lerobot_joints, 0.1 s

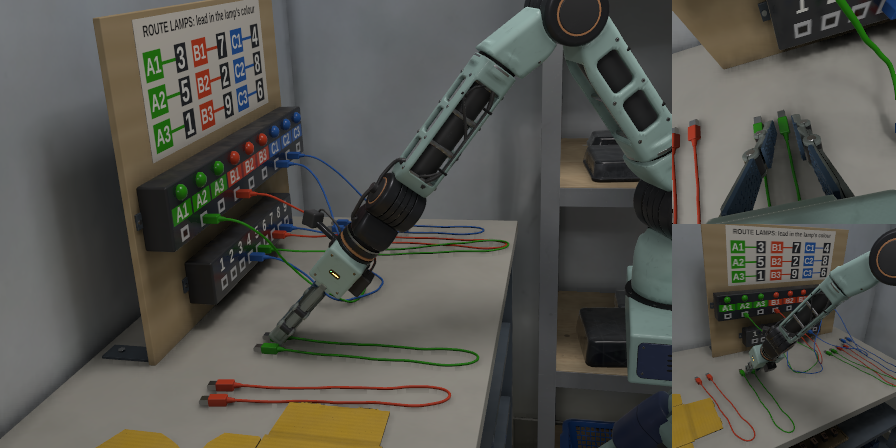R joints -29 28 -3 113 -89 15 108, 612 212 26, 67 3 -74, 5 -100 0, 27. Torso joints 255. Base. Camera 145 1249 570, 32 -89 -32, -95 -31 -7
{"j1.pos": -29.4, "j2.pos": 27.5, "j3.pos": -2.8, "j4.pos": 113.2, "j5.pos": -89.2, "j6.pos": 14.8, "j7.pos": 108.2, "grip.pos": 20, "t1.pos": 255.1, "forward.pos": 0.0, "left.pos": 0.0, "turn_left.pos": 0.0}

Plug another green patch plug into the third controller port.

{"j1.pos": -29.4, "j2.pos": 27.5, "j3.pos": -2.8, "j4.pos": 113.2, "j5.pos": -89.1, "j6.pos": 14.8, "j7.pos": 108.1, "grip.pos": 0, "t1.pos": 255.1, "forward.pos": 0.2, "left.pos": 0.0, "turn_left.pos": 0.0}
